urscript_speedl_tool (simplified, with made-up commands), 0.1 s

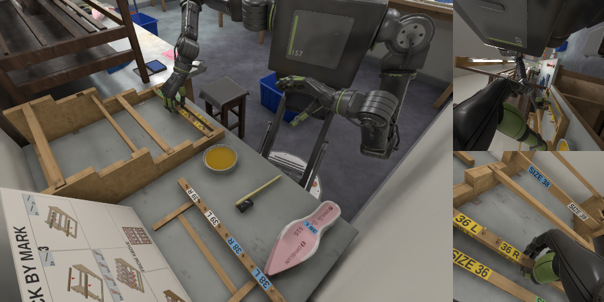R -196 547 719, 6 100 1, -74 5 -67, 17, tips 12 32 125, 21 65 125, 4 65 125, -10 40 66, -22 39 59. L 175 398 534, -75 64 18, 19 46 -87, 96, tips 15 12 123, 21 -106 124, 4 -106 125, -13 -107 122, -28 -104 102. Base. Camera 1387, -1 75 67, 100 1 0

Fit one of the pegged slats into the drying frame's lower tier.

right: speedl(in_tool([0.000, 0.000, 0.000, 0.00, 0.00, 0.00]), a=5)
right: rq_move(210)
right: set_thumb([-0.030, -0.202, 0.021])
right: set_index([0.003, 0.144, 0.019])
right: set_middle([-0.009, 0.076, 0.001])
right: set_ring([0.000, 0.000, 0.000])
right: set_little([0.000, 0.000, 0.000])
left: speedl(in_tool([0.000, 0.000, 0.000, 0.00, 0.00, 0.00]), a=5)
left: rq_move(0)
left: set_thumb([0.000, 0.000, 0.000])
left: set_index([0.000, 0.000, 0.000])
left: set_middle([0.000, 0.000, 0.000])
left: set_ring([0.000, 0.000, 0.000])
left: set_little([0.000, 0.000, 0.000])
set_base([0.000, 0.000, 0.00])
